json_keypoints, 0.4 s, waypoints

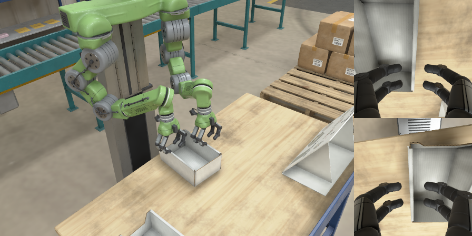R 350 -79 936, 13 0 -99, 1 100 0, 41, tips 19 -28 131, 18 29 131, -18 29 131, -18 -28 131. L 421 64 936, 12 -1 -99, 1 100 -1, 41, tips 19 28 131, 18 -29 131, -18 -28 131, -18 28 130. Base. Camera 1193 -727 1839, -64 52 -57, 66 75 -5
{"right": {"points": [335.5, -79.1, 1055.3, 350.2, -109.9, 936.3, 350.8, -48.6, 936.2], "thumb": [18.6, -28.4, 130.6], "index": [18.4, 28.9, 130.8], "middle": [-18.4, 28.6, 130.7], "ring": [-18.4, -28.0, 130.6]}, "left": {"points": [406.4, 65.3, 1054.8, 421.3, 94.9, 935.5, 420.5, 34.0, 935.8], "thumb": [18.7, 28.2, 130.7], "index": [18.4, -28.7, 130.7], "middle": [-18.4, -28.3, 130.9], "ring": [-18.4, 28.2, 130.1]}, "base": [0.0, 0.0, 0.000]}

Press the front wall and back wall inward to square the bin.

{"right": {"points": [243.8, -56.2, 1052.9, 257.5, -86.8, 933.8, 258.1, -26.5, 933.6], "thumb": [18.4, -28.2, 131.2], "index": [18.4, 28.6, 130.8], "middle": [-18.4, 28.5, 130.7], "ring": [-18.4, -28.7, 130.5]}, "left": {"points": [484.0, 7.1, 1056.5, 498.8, 36.7, 937.3, 498.0, -23.3, 937.4], "thumb": [18.0, 28.6, 131.1], "index": [18.4, -28.4, 130.7], "ring": [-18.4, 28.1, 130.2]}, "base": [0.3, -0.1, 0.000]}
